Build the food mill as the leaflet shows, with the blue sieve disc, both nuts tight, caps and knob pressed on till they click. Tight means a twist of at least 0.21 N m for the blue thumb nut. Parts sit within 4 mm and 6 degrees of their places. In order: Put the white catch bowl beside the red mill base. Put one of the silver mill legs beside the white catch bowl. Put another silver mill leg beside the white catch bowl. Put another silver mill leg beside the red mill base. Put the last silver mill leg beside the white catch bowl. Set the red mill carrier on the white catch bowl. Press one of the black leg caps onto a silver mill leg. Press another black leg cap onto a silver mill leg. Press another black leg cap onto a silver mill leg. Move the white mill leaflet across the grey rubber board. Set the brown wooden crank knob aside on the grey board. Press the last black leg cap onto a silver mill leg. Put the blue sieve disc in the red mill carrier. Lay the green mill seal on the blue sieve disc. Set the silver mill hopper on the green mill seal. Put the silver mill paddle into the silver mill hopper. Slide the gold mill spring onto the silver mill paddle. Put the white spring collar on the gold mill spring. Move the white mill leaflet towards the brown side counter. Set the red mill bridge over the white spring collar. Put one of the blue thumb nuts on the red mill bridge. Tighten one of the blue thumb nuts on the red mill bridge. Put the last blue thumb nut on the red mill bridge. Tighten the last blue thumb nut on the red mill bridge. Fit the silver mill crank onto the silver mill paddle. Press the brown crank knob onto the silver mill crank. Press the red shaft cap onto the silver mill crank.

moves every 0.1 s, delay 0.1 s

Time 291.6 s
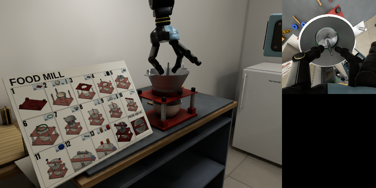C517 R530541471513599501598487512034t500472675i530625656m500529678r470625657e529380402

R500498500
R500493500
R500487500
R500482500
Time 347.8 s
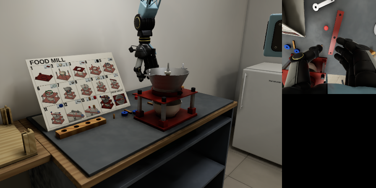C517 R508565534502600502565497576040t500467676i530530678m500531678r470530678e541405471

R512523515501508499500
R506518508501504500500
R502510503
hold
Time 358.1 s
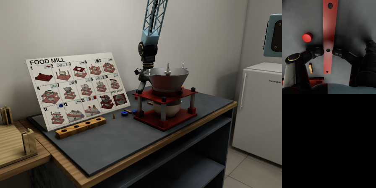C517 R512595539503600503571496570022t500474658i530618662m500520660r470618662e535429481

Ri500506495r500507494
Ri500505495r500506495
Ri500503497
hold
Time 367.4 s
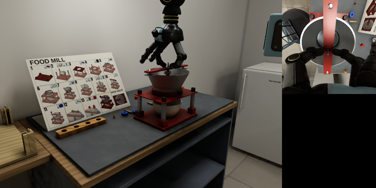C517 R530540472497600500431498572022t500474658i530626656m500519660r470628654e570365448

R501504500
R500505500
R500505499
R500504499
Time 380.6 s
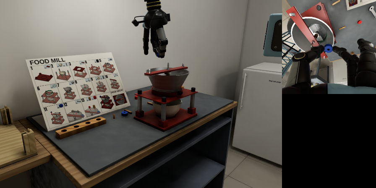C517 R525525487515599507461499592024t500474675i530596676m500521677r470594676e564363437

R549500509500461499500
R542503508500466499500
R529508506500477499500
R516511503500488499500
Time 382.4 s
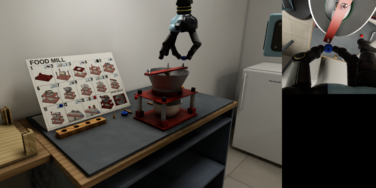C517 R550529492508599515411500545024t500474675i530596676m500521677r470594676e578358441

R498502495
R498502495
R498502495
R499502496
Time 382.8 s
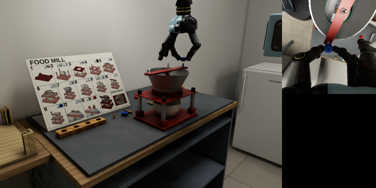C517 R549530490508599515411500545024t500474675i530596676m500521677r470594676e577358440

R500503498
R500504500
R500505500
R500505500
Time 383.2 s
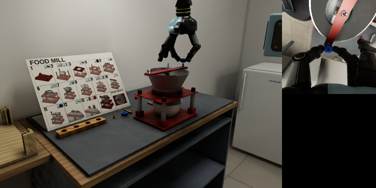C517 R548531489508599515411500545024t500474675i530596676m500521677r470594676e575359441

R500504500
R500504500
R500500500
hold
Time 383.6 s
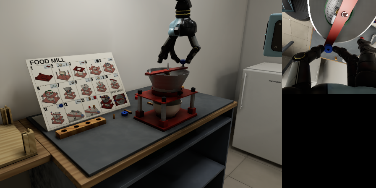C517 R548533489508599515411500545024t500474675i530596676m500521677r470594676e574360441

R501499500
hold
hold
hold
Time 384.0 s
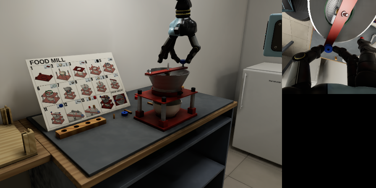C517 R548533489508599515411500545024t500474675i530596676m500521677r470594676e575360441

R501494501
R502489502
R503490505
R504494506
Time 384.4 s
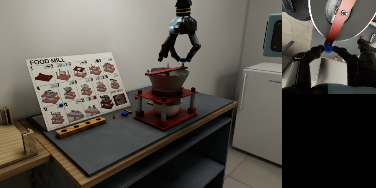C517 R549530489508599515411500545024t500474675i530596676m500521677r470594676e577358440

R502498505
R501499503
hold
hold
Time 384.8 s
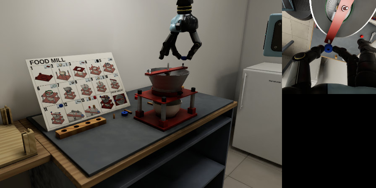C517 R550529491508599515411500545024t500474675i530596676m500521677r470594676e579358440

R500500500
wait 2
R499501499
R498502497
R498503496
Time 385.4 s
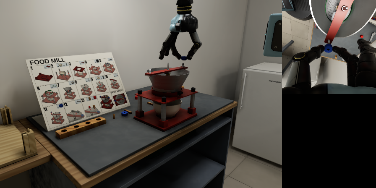C517 R550529491508599515411500545024t500474675i530596676m500521677r470594676e578358440

R497503496
R498503497
R499503498
R500503499
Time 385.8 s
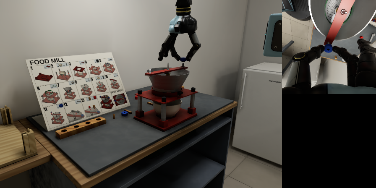C517 R549530489508599515411500545024t500474675i530596676m500521677r470594676e577358440

R500504500
R500505500
R500505500
R500505500
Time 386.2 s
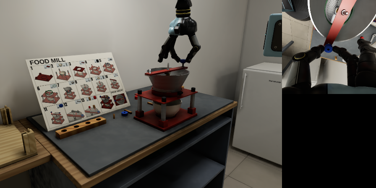C517 R549532489508599515411500545024t500474675i530596676m500521677r470594676e575360441

R500505500
R500505500
R500504500
R500504499
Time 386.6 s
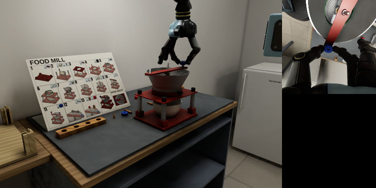C517 R549534489508599515411500545024t500474675i530596676m500521677r470594676e573361442

R500505499
R500505500
R500500500
hold
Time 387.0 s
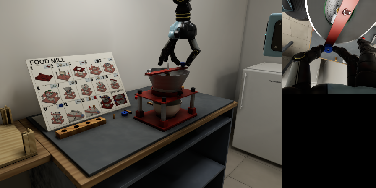C517 R549535489508599515411500545024t500474675i530596676m500521677r470594676e572361443

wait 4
Rt500512496i500499500m500484494
Rt500505499m500492498
Rt500499500i500501500m500500501
Ri500501500m500501500
R499500499t500499500
Rm500501499
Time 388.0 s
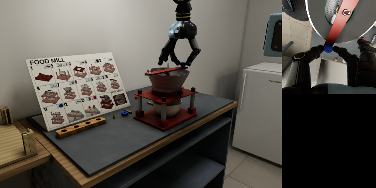C517 R549535489508599515411500545027t500472675i530596676m500522678r470594676e572361443

R500500500t500498500m500502500
Rt500497500
Rm500502500
Ri500510494m500504500r500511494
Ri500516491m500504500r500517491
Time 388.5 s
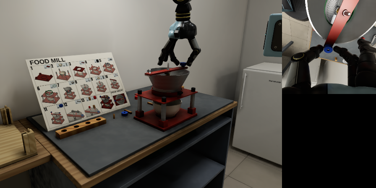C517 R549535489508599515411500545033t500469675i530598675m500525678r470596676e572361443

Rt500501500i500516490r500517491
Rt500501500i500516489r500516490
R501499501498500502500i500513490m500501500r500514489
R503498503495500503500i500510492r500511491e520499515
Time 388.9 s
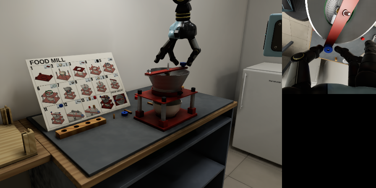C517 R548535489507599514411500545035t500470675i530618662m500528678r470617663e574361444

R504498505492500504500i500506495r500507494e525500520
R502499504490500505500e527502523
R501500502491495505500e526503522
R501500501494479503500r500501499
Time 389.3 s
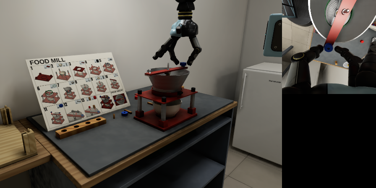C517 R549535490502600503410500544035t500470675i530624657m500528678r470624658e581361450

R501500500497462501500
R500501500499455500500
R500501500500458500500
R500501500500475500500
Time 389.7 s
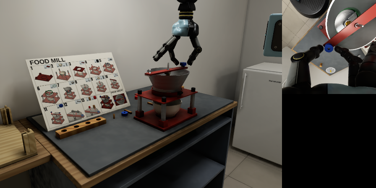C517 R549535490500600500402500483035t500470675i530624657m500528678r470624657e591363458

hold
hold
hold
R500500499t500501500m500498500
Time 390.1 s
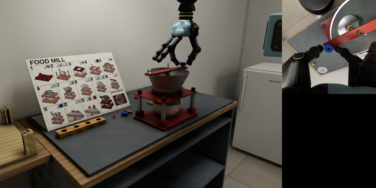C517 R549535490500600500403500476035t500470675i530624657m500528678r470625657e592363459

R499500498t500504500m500495500
hold
Rt500504500m500495500
Rt500499500m500495500
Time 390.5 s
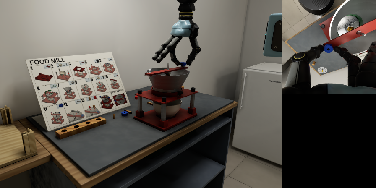C517 R549535490500600500403500476028t500472676i530624657m500524678r470625657e591363459

R500500500500505500500m500495500
R500500500500523500500t500501500m500498499
R500500500500543500500t500506499i500498502m500494498r500497503
R500500501500553500500t500509498i500494505m500489496r500493506
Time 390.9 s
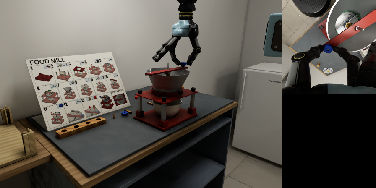C517 R549535490500600500400500500027t500472676i530624657m500522678r470625657e590363457

R500500501500555500500t500509498i500492507m500488496r500493506
R500500501500554500500i500492506m500487496r500492506
R500499500500554500500t500508498i500492506r500492506
R500499500500554500500i500492506r500492506
